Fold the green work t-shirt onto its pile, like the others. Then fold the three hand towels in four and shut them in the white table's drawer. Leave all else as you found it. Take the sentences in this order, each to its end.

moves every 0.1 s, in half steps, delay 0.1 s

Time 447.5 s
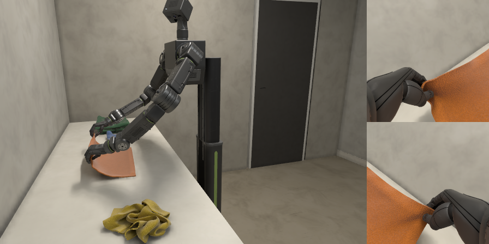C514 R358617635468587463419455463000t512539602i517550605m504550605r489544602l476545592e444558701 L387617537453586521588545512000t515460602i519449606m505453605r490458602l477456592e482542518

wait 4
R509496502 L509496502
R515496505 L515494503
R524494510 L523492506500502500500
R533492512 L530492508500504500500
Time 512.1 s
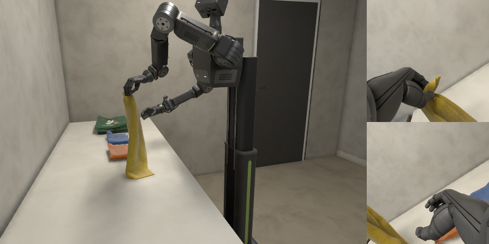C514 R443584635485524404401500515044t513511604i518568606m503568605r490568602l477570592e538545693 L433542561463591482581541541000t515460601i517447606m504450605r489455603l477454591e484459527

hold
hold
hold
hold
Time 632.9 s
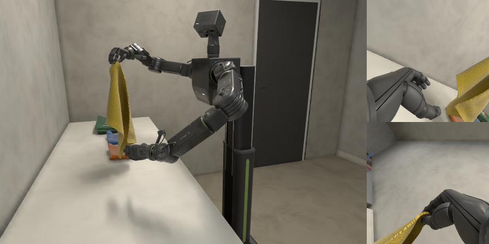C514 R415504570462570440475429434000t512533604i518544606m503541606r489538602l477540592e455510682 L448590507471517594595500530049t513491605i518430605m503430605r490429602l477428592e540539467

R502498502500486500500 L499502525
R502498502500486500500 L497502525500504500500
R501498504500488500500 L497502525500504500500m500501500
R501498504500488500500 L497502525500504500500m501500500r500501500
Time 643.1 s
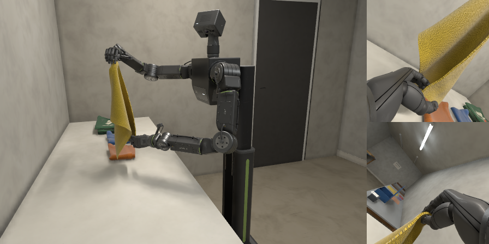C514 R415503571500570429514430430000t512533604i518544606m503541606r489538602l477540592e449521671 L437600571461514591592500540027t513480604i518441605m504441605r490442603l477439592e544589511

L500498498t501483495i500509498m500505498r500504500l500505500
L500498498t500497500i500504500m500505500r500505500l500504500
L498498498t500500501i500503500l500504500
L498498498t499503502i500502501m500503501r500505500l500505500
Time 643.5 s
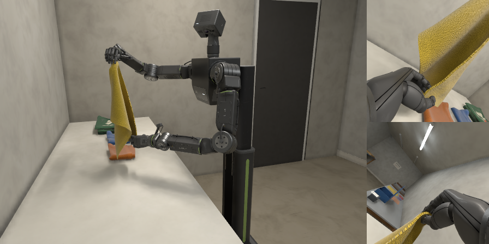C514 R415503571500570429514430430000t512533604i518544606m503541606r489538602l477540592e449521671 L437600571461514591592500540012t513471602i518447604m504445604r490446603l477444592e543589510

Lt500499501i500503500m500505500
L500498498t500497500i500504500m500505500r500505500l500505500
L500498498t500496500i500504500m500505500r500506499l500506500
L500498498t500496500i500504500m500505500r500506499l500506500
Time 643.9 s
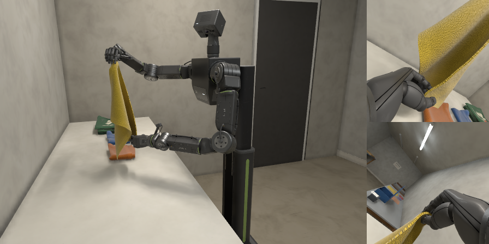C514 R415503571500570429514430430000t512533604i518544606m503541606r489538602l477540592e449521671 L436600571461514591592500540008t513472604i518450605m504451605r490452603l477450592e543589510

Lt500496500i500504500m500505500r500506500l500506500
Lt500496500i500505500m500505500r500505500l500506500
Lt500495500i500505500m500506500r500504500
L502498500t500494499i500506499m500506499
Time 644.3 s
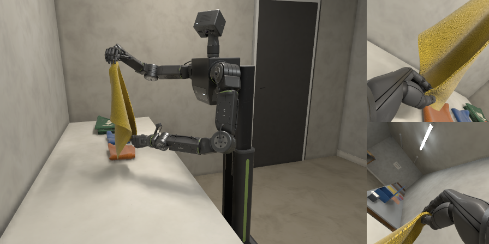C514 R415503571500570429514430430000t512533604i518544606m503541606r489538602l477540592e449521671 L436599570461514591592500540002t513470605i518453606m504456606r490459602l476457592e542589510

Lt500494499i500507498
Lt501490497i499505498r500501500
Lt503474489i498513494m501508495
L502498500t506461478i497520490m501512493
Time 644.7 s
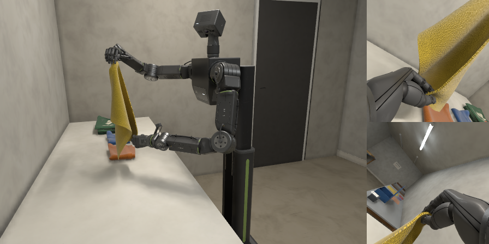C514 R415503571500570429514430430000t512533604i518544606m503541606r489538602l477540592e449521671 L436599570461514591592500540001t512471606i518456606m503458607r490461602l477460592e542589510

Lt507456472i498524487m501514491
hold
hold
hold
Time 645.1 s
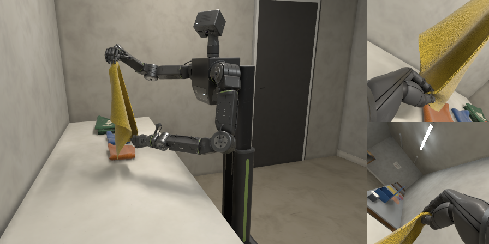C514 R415503571500570429514430430000t512533604i518544606m503541606r489538602l477540592e449521671 L436599570461514591592500540000t512468605i518456606m504458606r490462602l477460592e542589510

hold
hold
hold
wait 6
R504500501500504500500 L505492495498502500500
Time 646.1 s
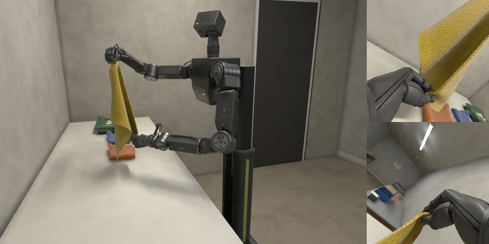C514 R415503571500570429514430430000t512533604i518544606m503541606r489538602l477540592e449521671 L436599570461514591592500540000t511468605i518456606m504458606r490462602l477460592e542589510

R507502505502508498500 L506486489496504499500
R508504509503512495500 L510476480493506497500e501488475
R511508512507518495500 L513468471489510498500e501482463
R513512514507522493500 L515462462485512497500e498470445
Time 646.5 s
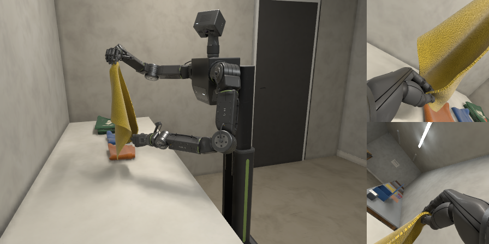C514 R415504572498571430510430429000t512533604i518544606m503541606r489538602l477540592e450521673 L436597568463517591593500538000t511468605i518456606m504458606r490462602l477460592e543588508

R513514516509528492500 L518454454483516495500e492456428
R513518516511530492500 L518450448482516493500e488442415
R515520515510532490500 L520448443482518493500e486432409
R517522513510532490500 L521450441480518494500e486424409
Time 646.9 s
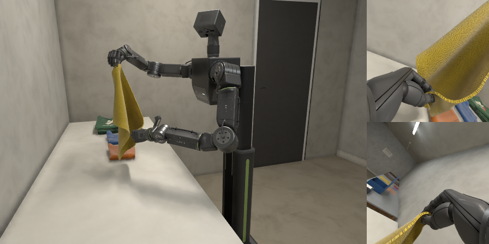C514 R416507574491574434497433426000t512533604i518544606m503541606r489538602l477540592e453517680 L439591562470525592595501531000t511468605i518456606m504458606r490462602l477460592e542582498

R516524511510532490500 L521452441479518496500
R516524511508530490500 L523452441477514498500
R516528511508528490500 L523452439476512501500
R518530509508526490500 L523452439474508503500
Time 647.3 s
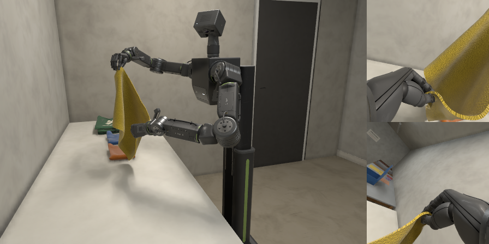C514 R418512576483579441478439424000t512533604i518544606m503541606r489538602l477540592e457511686 L443583550480539590598501521000t511468605i518457606m504458606r490462602l477460592e541570484

R518534509508526490500 L522454437472506503500
R518536507506526491500 L522454435472506503500
R516538507506526491500 L522454433470506504500
R518538507506526491500 L522456433471506506500
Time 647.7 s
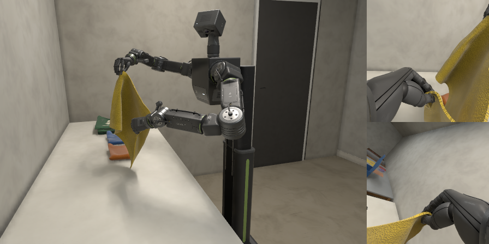C514 R421518578479582447463443426000t512533604i518544606m503541606r489538602l477540592e460509688 L446576539483552584598506517000t511468605i518457606m504458606r490462602l477460592e544558475

R518540507506526491500 L524458432473506505500
R518542507506526489500 L524462432472506503500
R517544505506526489500 L523462430472506503500
R519546504506526489500 L525466430470504504500
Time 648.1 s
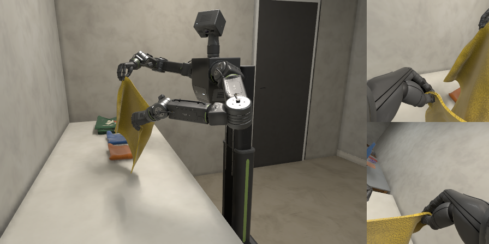C514 R423525579477585453449449431000t512533604i518544606m503541606r489538602l477540592e460510689 L449570527484565574599511512000t511468605i518457606m504458606r490462602l477460592e549547469

R519548504506526491500e491506487 L525468430471502506500
R521548504504526489500e489510488 L528470432471498506500
R523550504504524489500e489510486 L528472432470494504500
R523552506502524487500 L528474432468492504500
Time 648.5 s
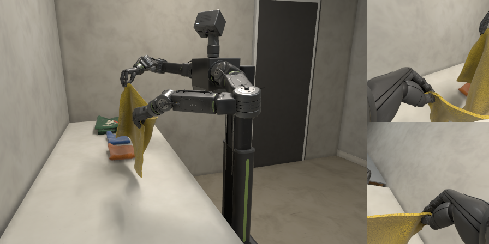C514 R425532579476588459438453437000t512534604i518544606m503541606r489538602l477540592e459512687 L453566516482575564598515509000t511468605i518457606m504458606r490462602l477460592e554537466

R523558506502522487500 L528476432468490504500
R523558506502522487500 L529476431469490506500
R523562506504522487500 L529478431469488506500
R523562506503522485500 L529480431469488506500
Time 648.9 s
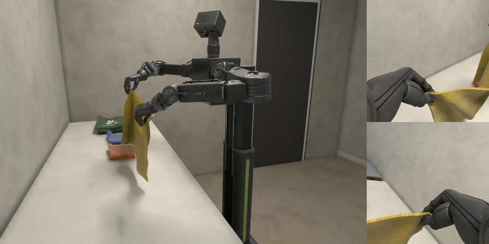C514 R429543580477590463426460446000t512534604i518543606m503541606r489538602l477540592e457515685 L457561502476585547597520512000t511468605i518457606m504458606r490462602l477460592e562525465

R525562505502522487500 L530482433470490504500
R523558504502520487500 L527486440472492503500
R521552504502518489500 L524488446476492503500
R517540503500514492500 L519492460480494504500
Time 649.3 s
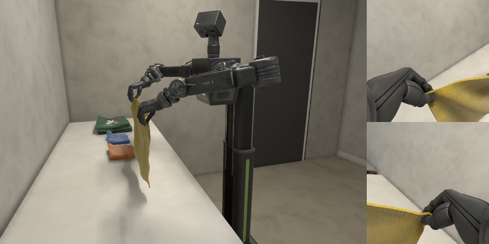C514 R433553581480592467417466456000t512534604i519543606m503541606r489538602l477540592e455520682 L462559491472591530596525514000t511468605i518457606m504458606r490462602l477460592e568512466

R513530504501510494500 L515494471486496503500
L509496484
R507508503 L505496493496498501500
hold
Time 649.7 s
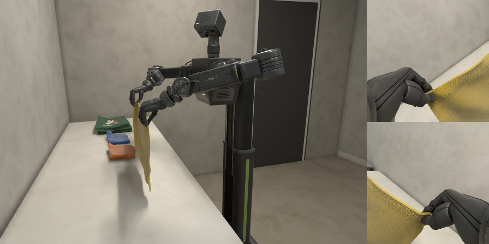C514 R435558581481593468414469460000t512534604i519543606m503541606r489538602l477540592e454524680 L463558485470593523595528514000t511468605i518457606m504458606r490462602l477460592e571507467

L502498502
hold
hold
hold
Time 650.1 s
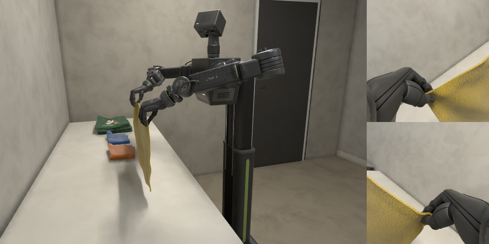C514 R435558581481593469414469460000t512534604i519543606m503541606r489538602l477540592e454524680 L464558485470593522595528514000t511468605i518457606m504458606r490462602l477460592e571506467

hold
hold
hold
hold
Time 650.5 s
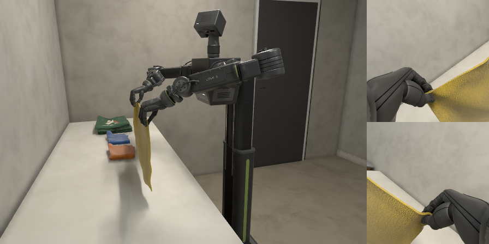C514 R435558581481593469414469460000t512534604i519543606m503541606r489538602l477540592e454524680 L464558485470593522595528514000t511468605i518457606m504458606r490462602l477460592e571506467

hold
hold
hold
hold
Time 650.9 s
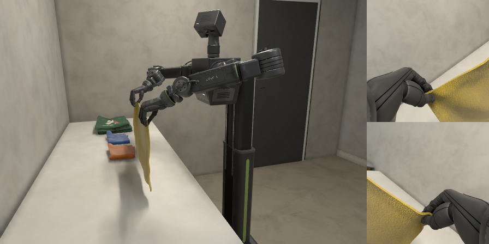C514 R435558581481593469414469460000t512534604i519543606m503541606r489538602l477540592e454524680 L464558485470593522595528514000t511468605i518457606m504458606r490462602l477460592e571506467

hold
hold
hold
hold
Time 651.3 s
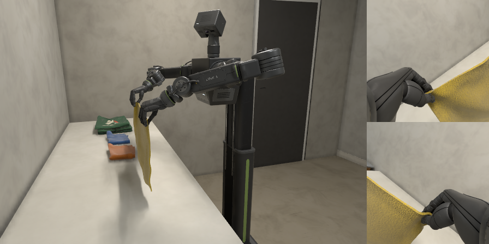C514 R435558581481593469414469460000t512534604i519543606m503541606r489538602l477540592e454524680 L464558485470593522595528514000t511468605i518457606m504458606r490462602l477460592e571506467

hold
hold
hold
hold
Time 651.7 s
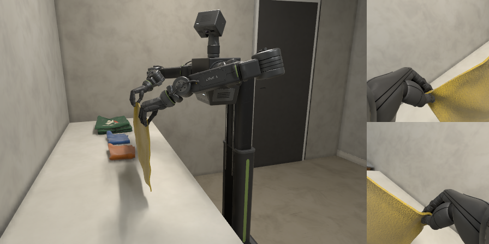C514 R435558581481593469414469460000t512534604i519543606m503541606r489538602l477540592e454524680 L464558485470593522595528514000t511468605i518457606m504458606r490462602l477460592e571506467

hold
hold
hold
hold
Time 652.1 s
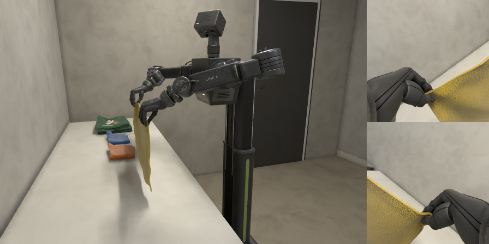C514 R435558581481593469414469460000t512534604i519543606m503541606r489538602l477540592e454524680 L464558485470593522595528514000t511468605i518457606m504458606r490462602l477460592e571506467

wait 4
R501506504 L502506502
R501514504 L502514502498500500500
R499528504e502512502 L502526500
R499536504e502514502 L502536500498502502500
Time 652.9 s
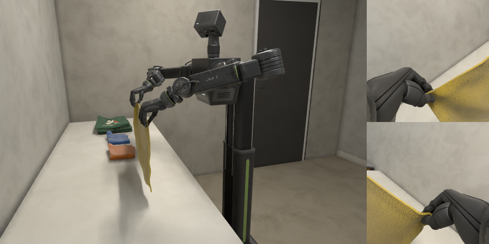C514 R435559581481593469414469460000t512534604i519543606m503541606r489538602l477540592e454524680 L464559485470593522595528514000t511468605i518457606m504458606r490462602l477460592e571507467

R499548504e502518502 L500546500
R497554505 L500556498498502502500
R495558505 L500558498499502504500
R494558503 L497558496
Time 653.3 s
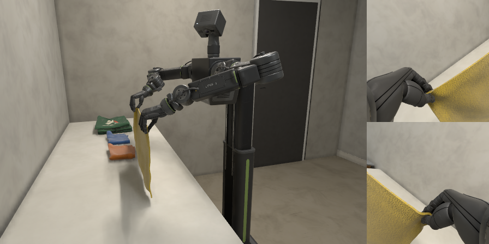C514 R434567581481593469414469460000t512534604i519543606m503541606r489538602l477540592e454527680 L463567484469592522595529513000t511468605i518457606m504458606r490462602l477460592e569510466

R490554502 L493554497499500504500
R484552499498502502500 L487550496
R475548495 L478548492496500503500
R466546492499500504500 L468546490498500502500
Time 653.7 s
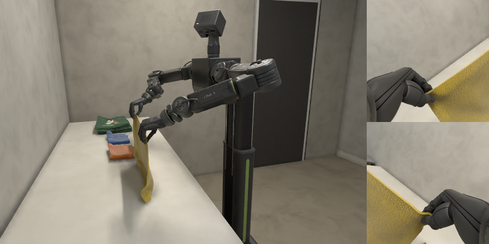C514 R433576581481593469414469460000t512534604i519543606m503541606r489538602l477540592e455533680 L462576483467592522594531513000t511468605i518457606m504458606r490462602l477460592e567516465

R457544490499500504500 L457544488499500504500
R451542487e494516481 L451542487
R451542487498500502500e492512479 L451540487499500504500
R453542489497500505500 L453540487
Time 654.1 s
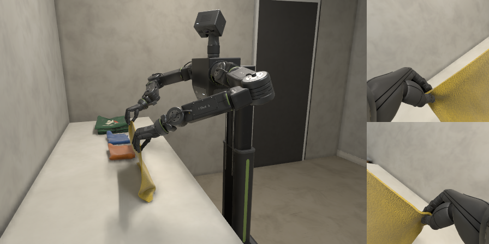C514 R426584579479592468414467461000t512534604i519543606m503541606r489538602l477540592e454537677 L455584481465591522594533512000t511468605i518457606m504458606r490462602l477460592e562527465

R455542488 L455542488497500505500
R455540490497500507500 L455542488497498507500
R455540488497500505500 L457540488
R455540490497500507500 L457540486499500506500
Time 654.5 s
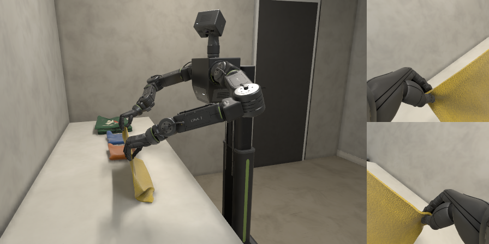C514 R418591577477592467415465461000t512534604i519543606m503541606r489538602l477540592e454540674 L447591479463591521593535512000t511468605i518457606m504458606r490462602l477460592e556537466

R455542488497500505500 L457542486499500506500
R457542490497500507500 L457540488497500507500
R457544490e498526470 L459542488497498507500
R460544491497502507500e498524470 L461544489497500507500
